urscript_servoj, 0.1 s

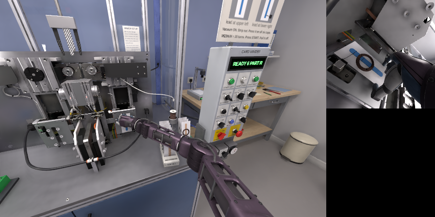R joints 74 22 -75 60 -2 0 -15, 761 -24 162, 100 -1 0, 1 100 2, 36, tips 12 6 94, 12 73 94, 5 37 62, -8 34 56, -18 33 50. Torso joints 625. Base. Head -20 26. Camera 138 -33 498, 85 -31 -44, -34 -94 0
servoj([1.2911, 0.3826, -1.3006, 1.0540, -0.0274, 0.0051, -0.2692])
rq_move(140)
set_thumb([0.012, 0.006, 0.094])
set_index([0.012, 0.073, 0.094])
set_middle([0.005, 0.037, 0.062])
set_ring([-0.008, 0.034, 0.056])
set_little([-0.018, 0.033, 0.050])
set_torso([0.625])
set_base([0.000, 0.000, 0.0000])
set_head([-0.3496, 0.4492])

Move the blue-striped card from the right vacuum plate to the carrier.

servoj([1.2921, 0.3799, -1.3013, 1.0473, -0.0271, 0.0089, -0.2689])
rq_move(194)
set_thumb([0.013, 0.013, 0.094])
set_index([0.013, 0.066, 0.093])
set_middle([0.005, 0.037, 0.059])
set_ring([-0.008, 0.034, 0.053])
set_little([-0.017, 0.033, 0.048])
